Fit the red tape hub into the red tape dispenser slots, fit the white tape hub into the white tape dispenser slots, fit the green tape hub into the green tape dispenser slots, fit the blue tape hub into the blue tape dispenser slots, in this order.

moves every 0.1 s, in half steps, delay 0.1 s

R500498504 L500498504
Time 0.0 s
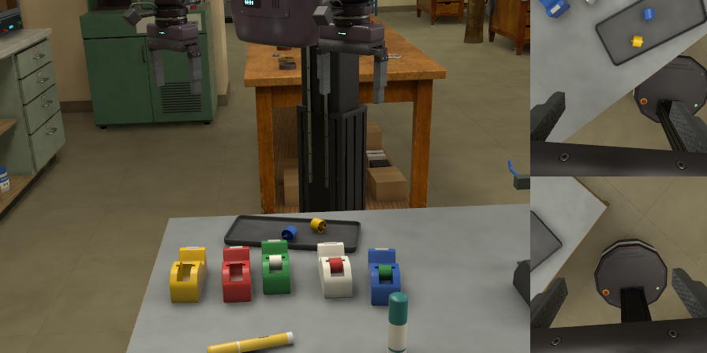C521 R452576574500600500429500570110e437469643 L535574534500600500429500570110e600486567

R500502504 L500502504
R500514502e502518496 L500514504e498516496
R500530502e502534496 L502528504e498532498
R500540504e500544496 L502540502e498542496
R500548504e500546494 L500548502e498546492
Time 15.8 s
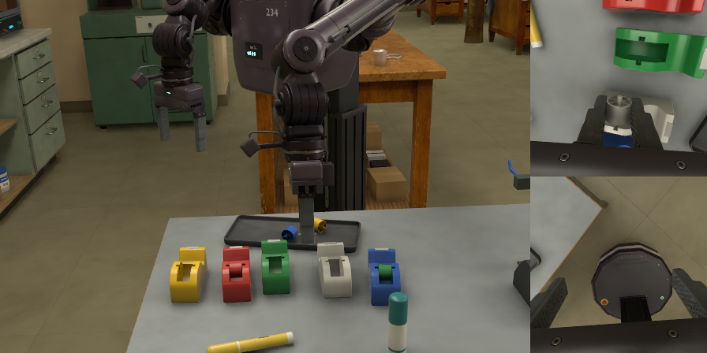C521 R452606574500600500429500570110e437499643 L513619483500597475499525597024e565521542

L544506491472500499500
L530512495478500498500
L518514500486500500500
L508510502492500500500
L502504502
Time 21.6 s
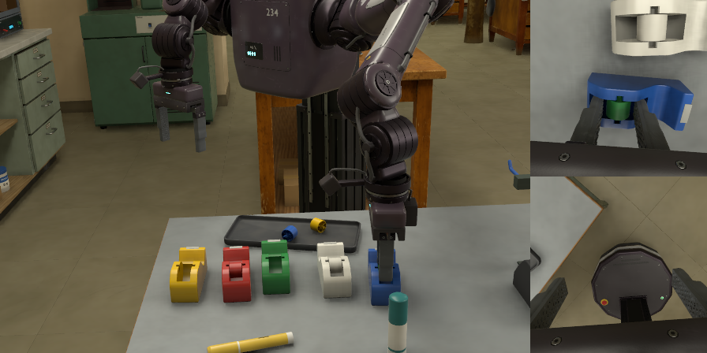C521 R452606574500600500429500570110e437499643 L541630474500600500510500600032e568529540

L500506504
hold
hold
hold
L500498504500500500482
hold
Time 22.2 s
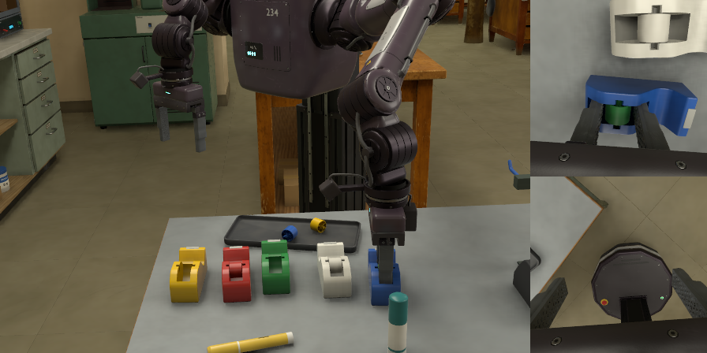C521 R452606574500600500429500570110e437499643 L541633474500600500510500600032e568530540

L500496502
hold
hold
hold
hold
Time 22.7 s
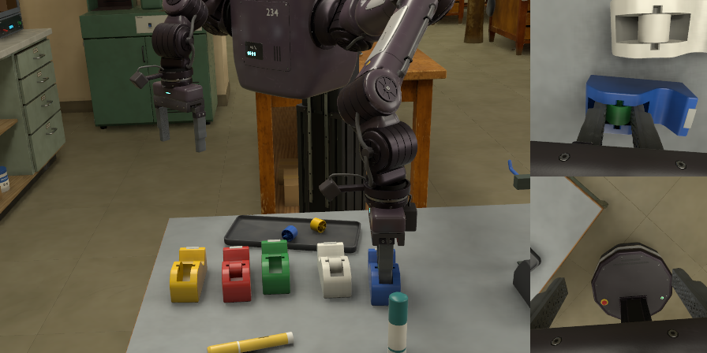C521 R452606574500600500429500570110e437499643 L541633474500600500510500600024e567530540

hold
L500492504
L500484504
L500474504
L500464504
L494460506496500500500
L482462508492498500500
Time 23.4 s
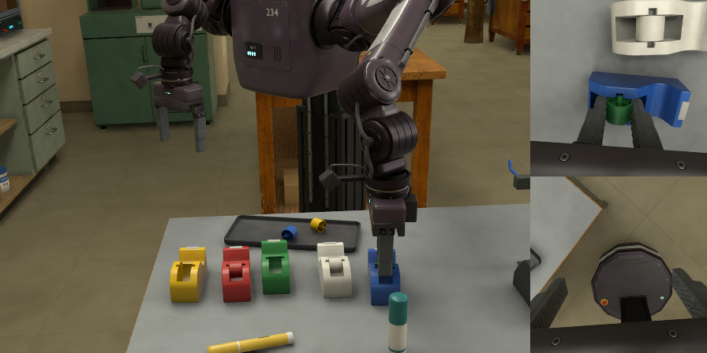C521 R452606574500600500429500570110e437499643 L541628474500600500510500600024e568527541

L466468511488496500500
L446474515482496500500
L432482519480496498500
L420486523482496500500
L414490526482496502500
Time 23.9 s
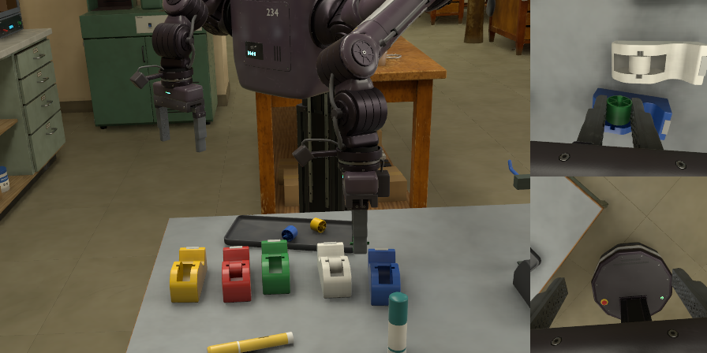C521 R452606574500600500429500570110e437499643 L530620477500599486507514599024e572523543

L414494526480496502500
L422498523480496500500
L430500519480496500500
L440502517480496502500
L452504515482496502500
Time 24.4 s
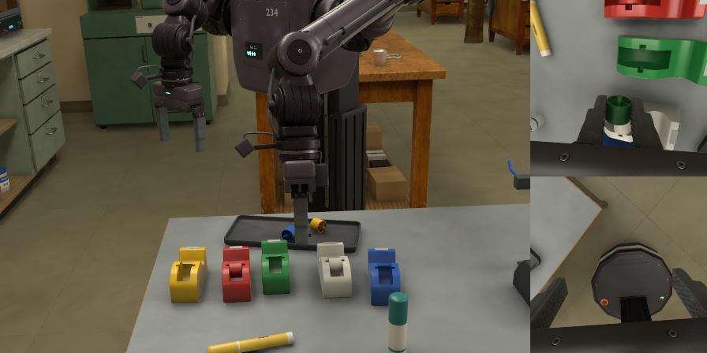C521 R452606574500600500429500570110e437500643 L507619483500595468503532595024e564520542

L466508511484496502500
L478512508488496500500
L486510504492498500500
L494506502
L500502502
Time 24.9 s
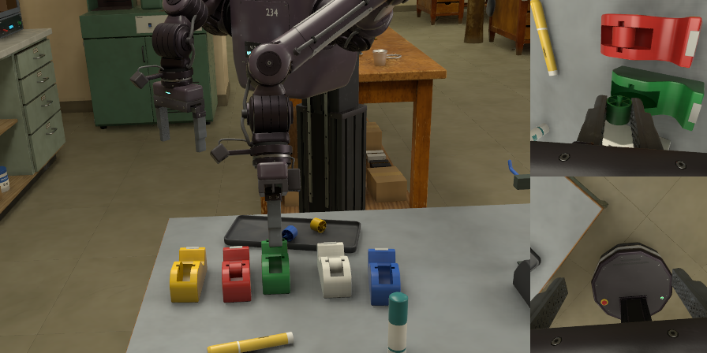C521 R452606574500600500429500570110e437499643 L499622485500590457499543590024e557520541

hold
hold
hold
L500504504
L500510504
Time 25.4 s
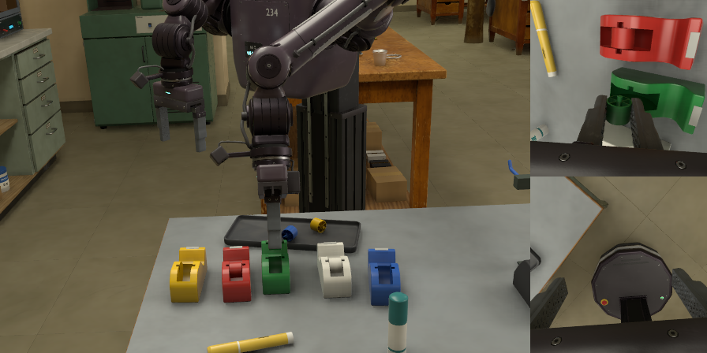C521 R452606574500600500429500570110e437499643 L498623485500590456499544590024e556521541

L500520502
L500528502
L500526502
L500520504
L500516504
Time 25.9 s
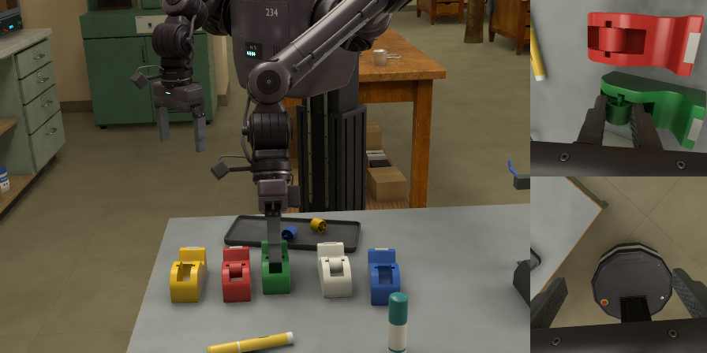C521 R452606574500600500429500570110e437500643 L498630485500590456499544590024e554523540

L500514504
L500508502
hold
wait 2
L502500502500500500510
L502500502500500500508
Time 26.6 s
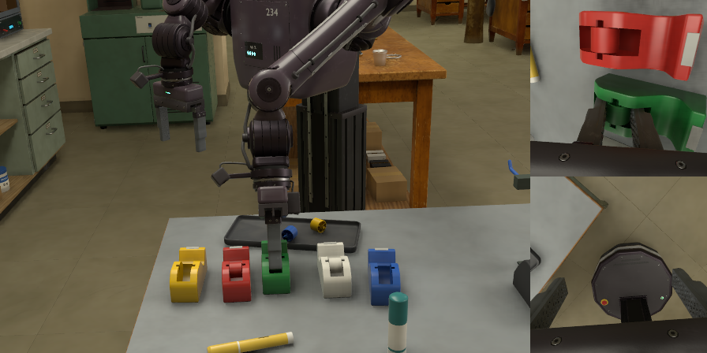C521 R452606574500600500429500570110e437500643 L498632485500590456499544590024e553525539

hold
hold
hold
L500500502
L500492506
L500482510
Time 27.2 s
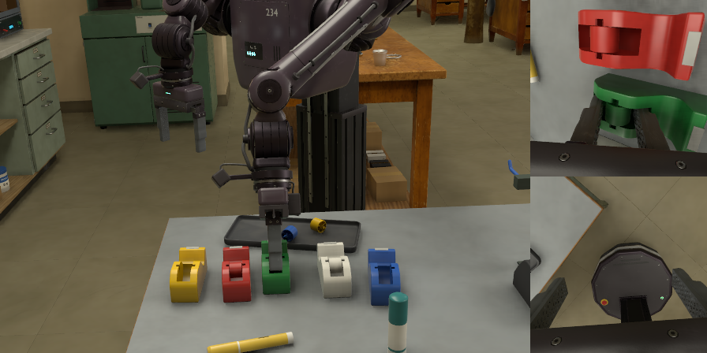C521 R452606574500600500429500570110e437500643 L498633485500590456499544590032e553525539

L500472516
L500466518
L500466524502496500500
L503474532506486502500
L507482542510474506500
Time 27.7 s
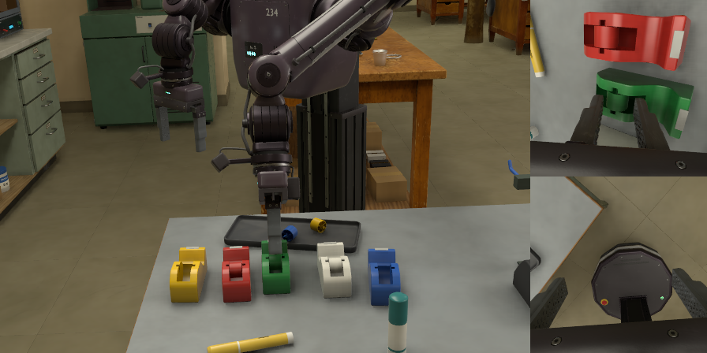C521 R452606574500600500429500570110e437499643 L499626489501590457498543590032e556521541

L511486554514462510500
L513490566516456510500e514510498
L517496574518452510500e518512498
L517502578520448512500
L515504576520448514500e516504502
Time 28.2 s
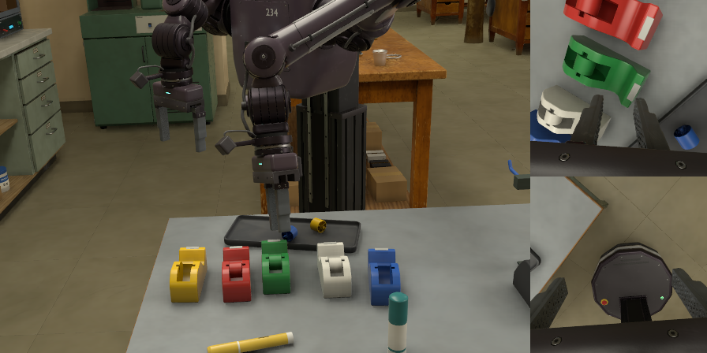C521 R452606574500600500429500570110e437500643 L502623504506595470462530588032e561522541

L513508570520448512500e514498504
L511512564522448512500
L507516554520452512500
L507520540516458510500
L505520528512468508500
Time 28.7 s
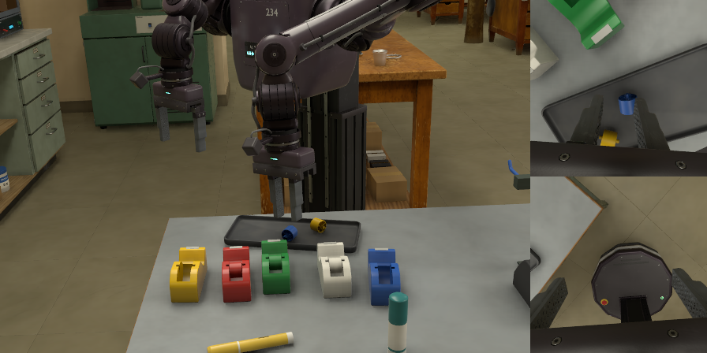C521 R452606574500600500429500570110e437500643 L505626522504600492422508562032e568525542

L502518518508480506500
L500514510506488502500
L500508504502496500500
L498504502
hold
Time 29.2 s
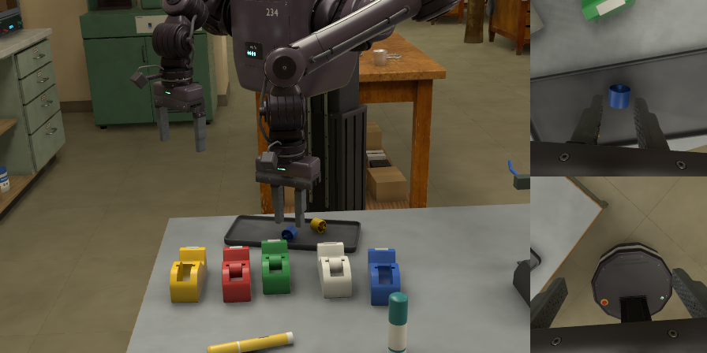C521 R452606574500600500429500570110e437500643 L506631525500600500412500547032e570528541

hold
hold
L500502502
L500510502500498500500
L500520502
L500524502
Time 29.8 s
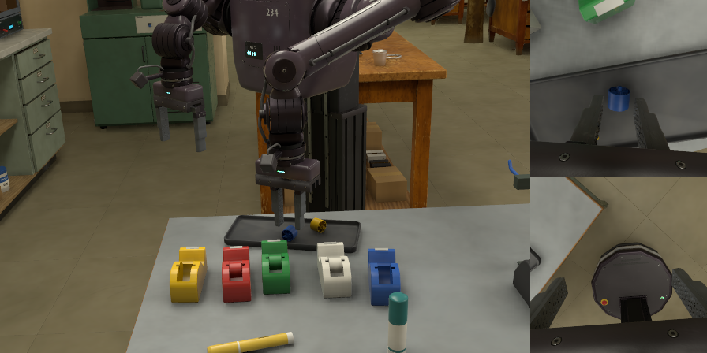C521 R452606574500600500429500570110e437500643 L506633525500600500412500547032e570529541

L500524502
L500518502
L500508502
hold
hold
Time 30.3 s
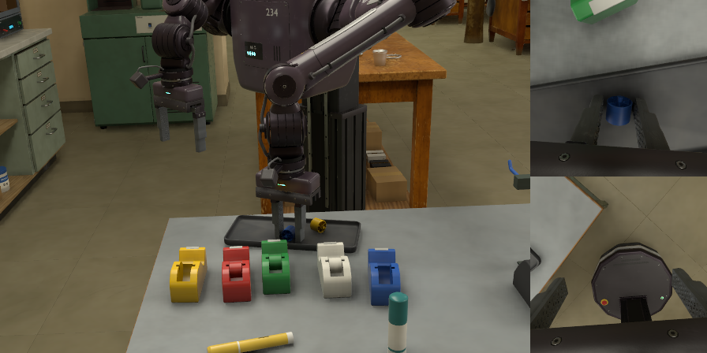C521 R452606574500600500429500570110e437500643 L505639525500600500412500547032e567530540

L502498504500500502482
hold
L500498502
hold
hold
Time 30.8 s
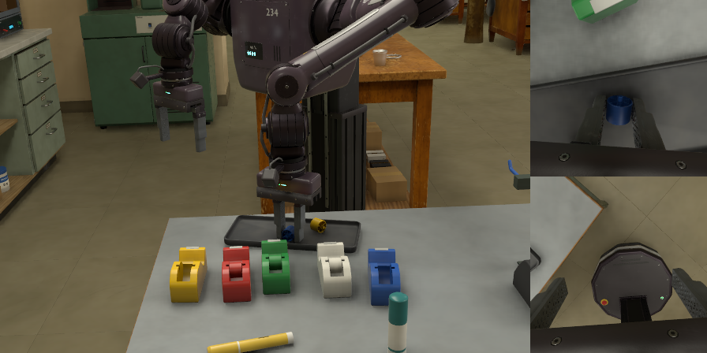C521 R452606574500600500429500570110e437500643 L506639525499600500412500547024e568531540

hold
hold
L502488502
L500478502
L500474504
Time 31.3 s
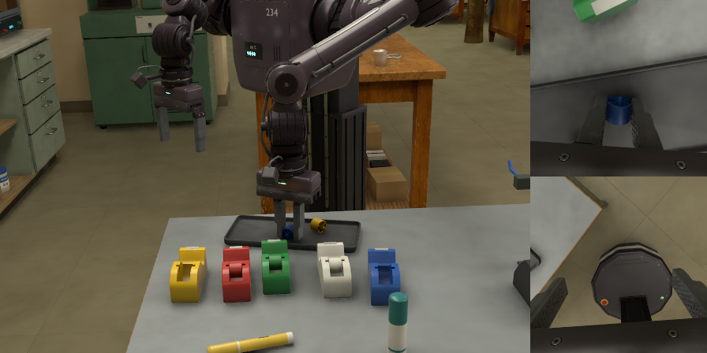C521 R452606574500600500429500570110e437500643 L506637525500600500412500547024e569530540

L502470502498502498500
L506464494496510496500
L512456484494518496500
L527456467490528494500
L541460449486538492500
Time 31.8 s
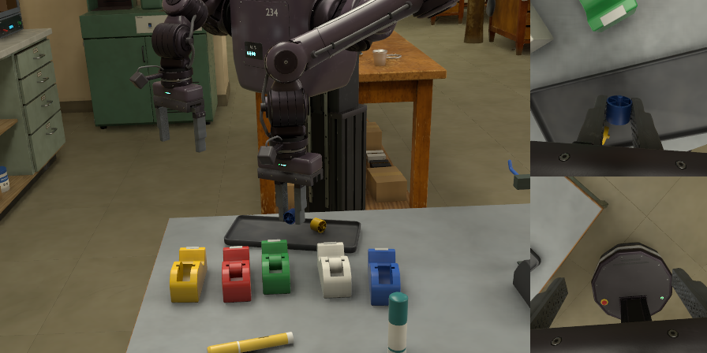C521 R452606574500600500429500570110e437500643 L508628522502600496417503555024e571527542

L553466431484544490500
L561472421482546490500
L562478415482548490500e538514513
L562484413482548490500e538522511
L562490415480548488500
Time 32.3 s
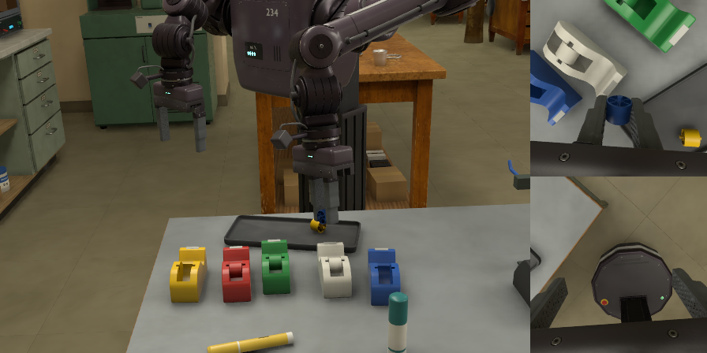C521 R452606574500600500429500570110e437500643 L523620501504598480449520584024e581527546

L559494419480548488500
L553498427480548490500
L547500435482548492500
L539502447484542492500
L529504457484534492500e526546514
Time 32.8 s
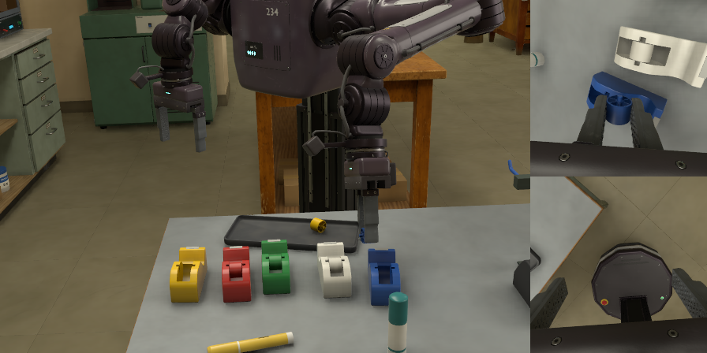C521 R452606574500600500429500570110e437499643 L537620480499593462492537592024e593538551

L521510472488524494500e514520510
L514510484494516496500
L508506496
L504504502498502500500
hold
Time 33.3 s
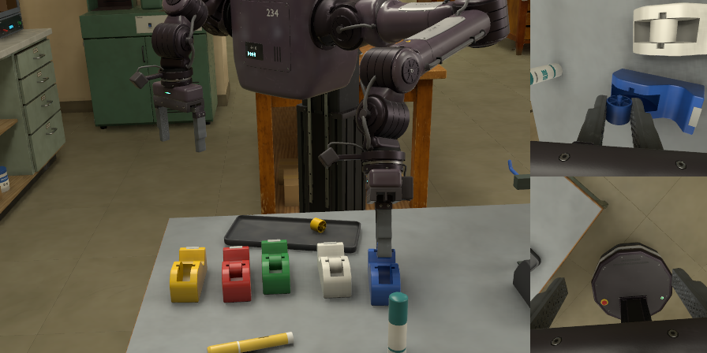C521 R452606574500600500429500570110e437500643 L541623473496590457509544590024e597543553

L502498506
hold
hold
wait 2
L504498506
L506498508
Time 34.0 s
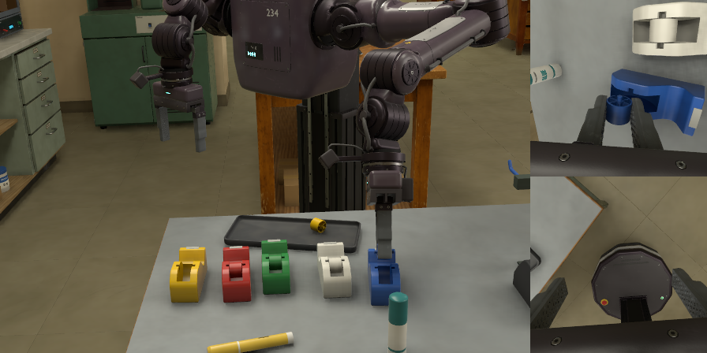C521 R452606574500600500429500570110e437500643 L541623473496590456509544589024e597543553

hold
hold
hold
L502502504
L502510504
L502520504
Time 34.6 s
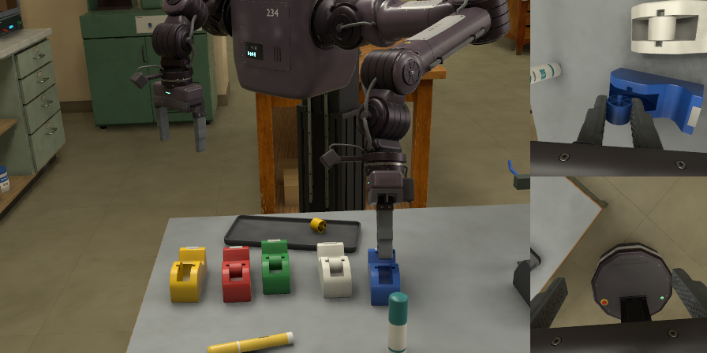C521 R452606574500600500429500570110e437500643 L541623473496590456509544589024e597542553

L502526504
L504524504
L504520506
L502516506
L502514506
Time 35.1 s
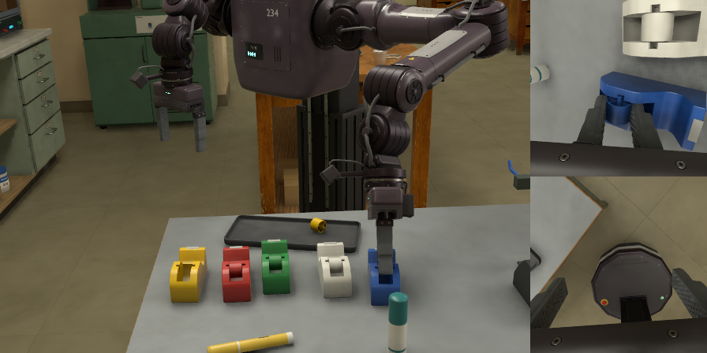C521 R452606574500600500429500570110e437500643 L541630473496590456509544589024e597548553

L502508506
Re502502494 Le500510500
hold
hold
L502500506
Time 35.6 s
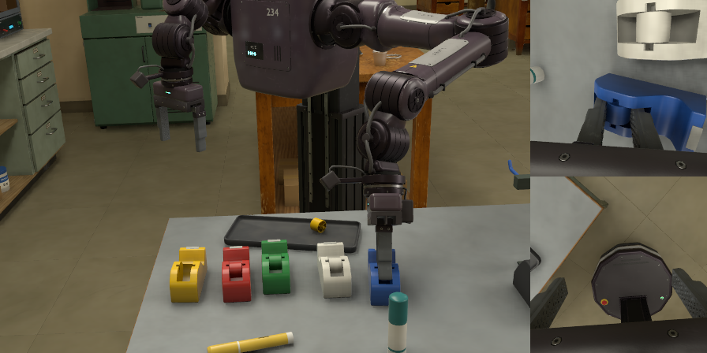C521 R452606574500600500429500570110e437500643 L541632473496590456509544589024e598552553

L502500506500500500510
L502500506500500500508
hold
hold
hold
hold
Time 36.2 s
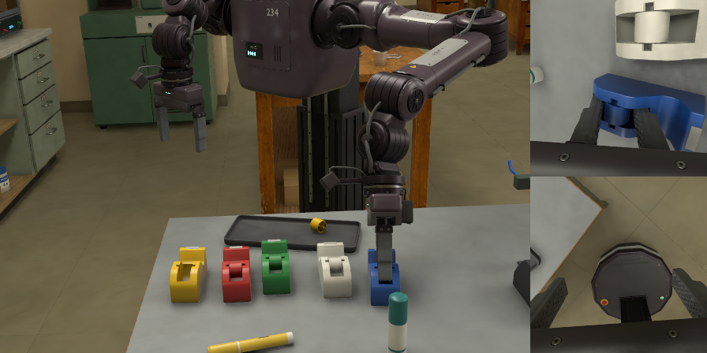C521 R452606574500600500429500570110e437500643 L541633473496590456509544589033e598552553

L502494504
L504486508
L504476514e498450500
L502468518e492436498
L502462522e496440506
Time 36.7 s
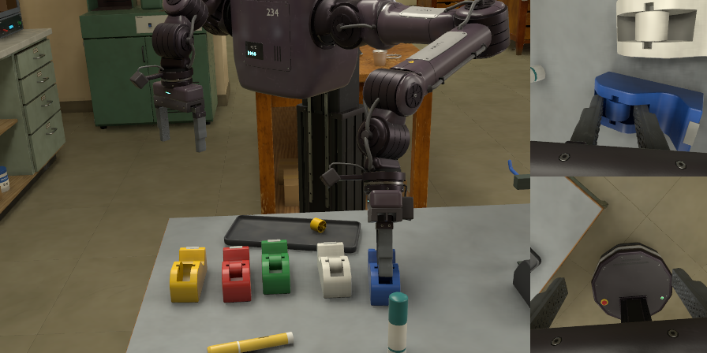C521 R452606574500600500429500570110e437499643 L542630474496590456509544589032e598546553

L502458524
L504450522500500500540
L504442524500500500540
L500436524500500500540
L500438522500500500540
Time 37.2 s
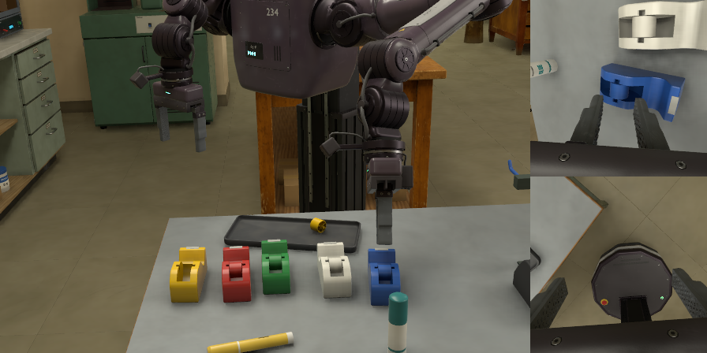C521 R452606574500600500429500570110e437500643 L542618479496590456509544589032e598530557

L500446518500500500540
L500460514502500500530
L500472510
L500482506
hold
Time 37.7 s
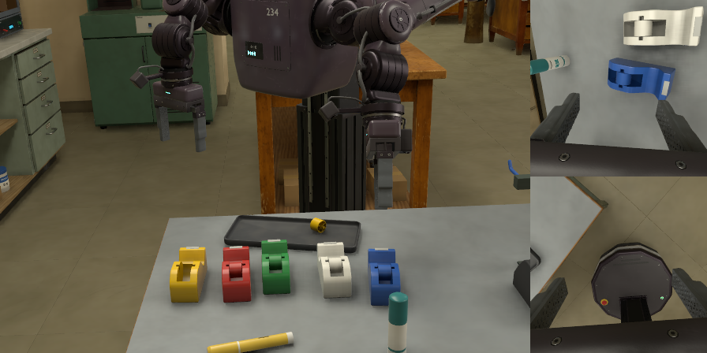C521 R452606574500600500429500570110e437500643 L542606483496590456509544590080e599523561

hold
L502500504
hold
hold
hold
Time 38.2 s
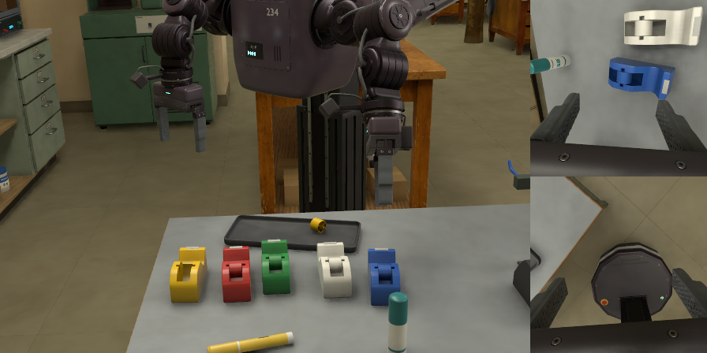C521 R452606574500600500429500570110e437500643 L542605483496590457509544590080e599522562

hold
hold
L498498502
hold
L500498502
L500496502
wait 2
